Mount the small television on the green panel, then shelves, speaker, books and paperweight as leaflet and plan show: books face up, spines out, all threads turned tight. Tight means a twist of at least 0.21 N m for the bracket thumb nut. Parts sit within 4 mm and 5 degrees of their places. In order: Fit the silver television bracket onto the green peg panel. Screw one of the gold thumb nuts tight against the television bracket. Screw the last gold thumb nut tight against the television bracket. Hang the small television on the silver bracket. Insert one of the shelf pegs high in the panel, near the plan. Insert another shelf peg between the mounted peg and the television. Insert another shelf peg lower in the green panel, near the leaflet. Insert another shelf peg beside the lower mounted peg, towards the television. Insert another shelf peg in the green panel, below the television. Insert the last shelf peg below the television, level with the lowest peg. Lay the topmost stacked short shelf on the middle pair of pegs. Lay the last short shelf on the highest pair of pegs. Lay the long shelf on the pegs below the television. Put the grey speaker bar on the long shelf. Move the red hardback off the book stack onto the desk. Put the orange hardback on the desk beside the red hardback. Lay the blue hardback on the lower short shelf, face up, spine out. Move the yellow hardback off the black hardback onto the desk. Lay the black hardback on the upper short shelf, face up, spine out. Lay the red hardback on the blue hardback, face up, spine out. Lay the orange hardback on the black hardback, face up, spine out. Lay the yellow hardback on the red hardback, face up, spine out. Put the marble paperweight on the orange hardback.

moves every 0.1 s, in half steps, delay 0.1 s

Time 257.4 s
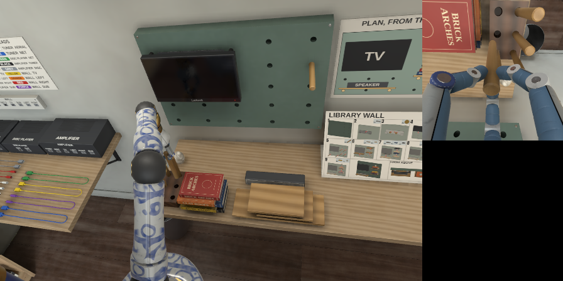C547 R415731448499600500424499565013t500484646i512507646m487507646e434655369

R574422511
R579428509
R585434502504502498500
R590438497507502497500
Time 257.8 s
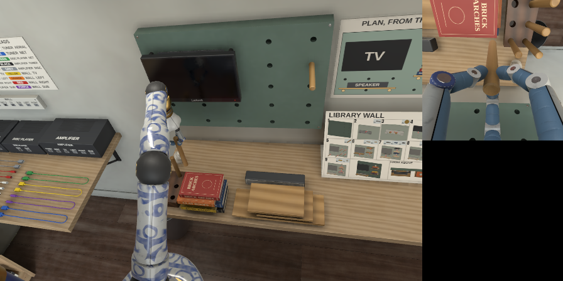C547 R431714450499600501424499565013t500484646i512507646m487507646e438655368

R592442494518500496500
R591446492531500494500
R593450487538500491500e523452414
R595454486540500490500
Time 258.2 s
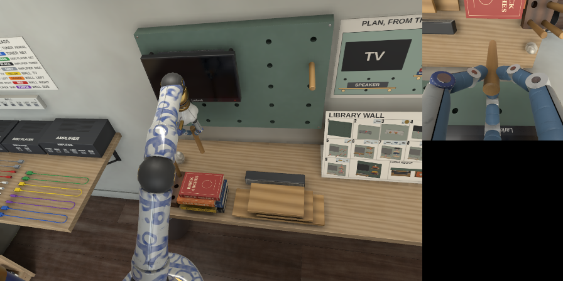C547 R451702449502598518424490564013t500484646i512507646m487507646e443649359

R597458485540500492500
R597458485543500493500
R599460484545500492500
R599464484544500490500
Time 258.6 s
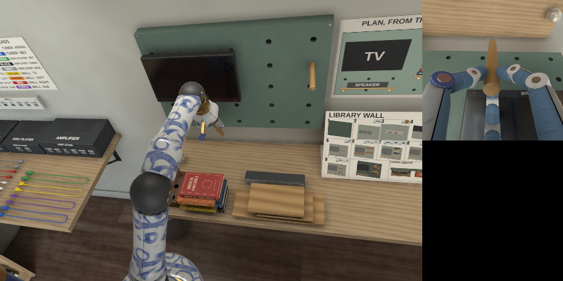C547 R472693447508588547423475559013t500484646i512507646m487507646e445641341

R600466486545500492500
R598468487547500491500
R601472490551500491500
R599474493555500489500
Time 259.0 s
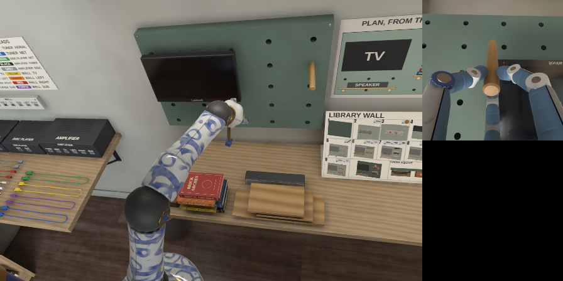C547 R494685445513566574421462548013t500484646i512507646m487507646e445638329

R596476497558500488500e607538427
R585476502561500489500
R567472506557500490500
R546474509551500491500
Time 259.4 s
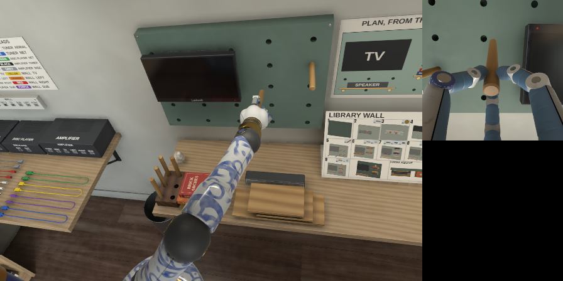C547 R514679445518529594418452530013t500484646i512507646m487507646e466646315

R526480512543498493500
R517484512535498494500
R506492508521500497500
hold
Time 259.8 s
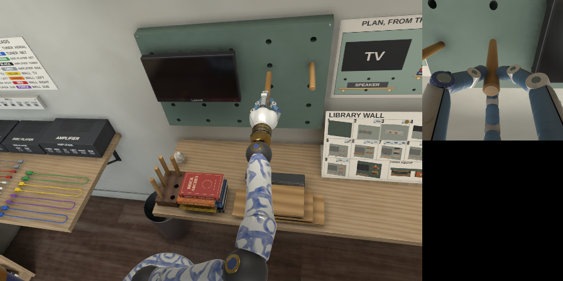C547 R520674447519502598415450517013t500484646i512507646m487507646e492672305

hold
R499500503503498501500
Ri478486484
hold
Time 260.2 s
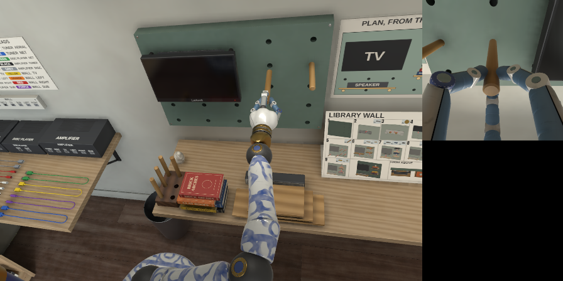C547 R520674447519500598415450516013t500484646i512507646m487507646e495677305

hold
R500500500
R502498508502500499500
R501498521504502500500
R500498529504502500500
